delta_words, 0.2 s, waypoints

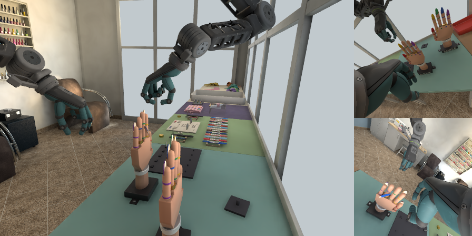R -56 148 646, 1 100 4, -96 0 27, 7, tips 17 31 106, 21 62 108, 6 44 69, -10 41 61. L -307 221 598, 2 100 1, -98 2 -21, 24, tips 15 -27 124, 24 -67 125, 6 -67 125, -10 -40 66. Camera 425, 1 28 96, 100 -2 0

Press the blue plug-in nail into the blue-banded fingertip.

R right 38 down 23 away 41 cw 2 close 1t500501500i498500500m500500504r500499504 L right 0 tipaway 0 open 1t500500500i501500500m500499500r500500500
